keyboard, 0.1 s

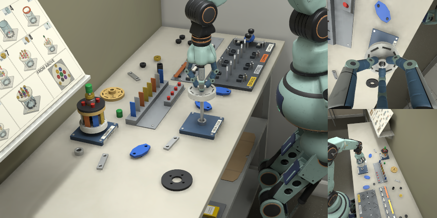R 90 813 1455, 1 100 1, 83 0 -56, 21, tips 0 -19 146, 16 9 146, -16 9 146. Base. Camera 977, -2 52 85, 100 4 0

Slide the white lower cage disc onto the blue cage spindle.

> f5 x15
